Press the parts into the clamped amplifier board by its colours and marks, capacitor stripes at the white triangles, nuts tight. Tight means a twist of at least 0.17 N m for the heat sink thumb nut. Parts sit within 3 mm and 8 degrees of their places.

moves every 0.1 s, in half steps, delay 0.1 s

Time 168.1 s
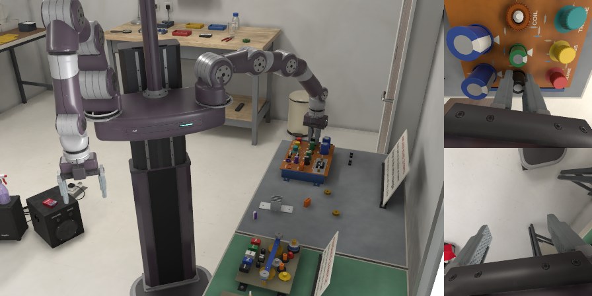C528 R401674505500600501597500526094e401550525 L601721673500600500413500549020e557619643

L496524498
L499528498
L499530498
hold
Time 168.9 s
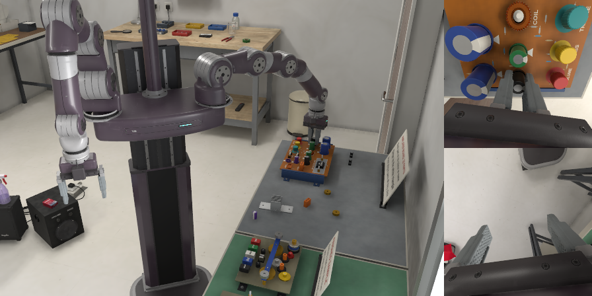C528 R402674505500600501597500526094e401550525 L601721673501600500413500549020e557619643

hold
L499498498500500500500
hold
hold
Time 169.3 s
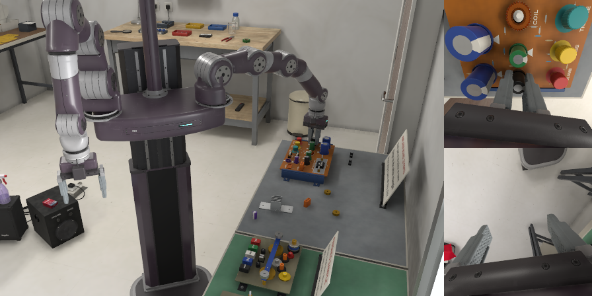C528 R402674505500600501597500526094e401550525 L601721673501600500413500549020e557619643

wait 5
L499498498500500500520
hold
hold
hold
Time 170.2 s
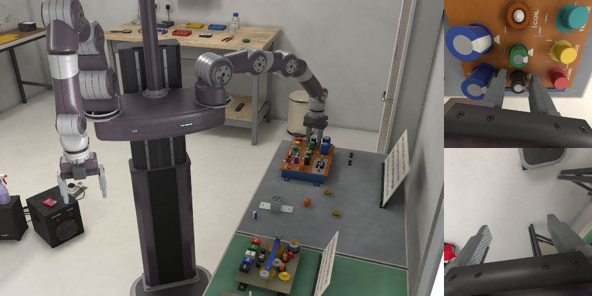C528 R402674505500600501597500526094e401550525 L601721673500600500413500549040e557619642

hold
L497492499
L496484498
L496468498
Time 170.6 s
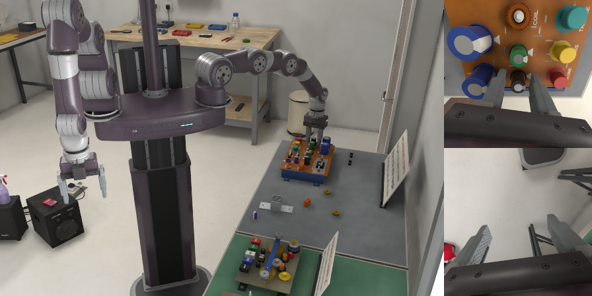C528 R402674505500600501597500526094e401550525 L601720673501600500413500549040e557617643

L495450496498502501500
L491442487498506501500
L484448472500510500500
L476462451500516500500
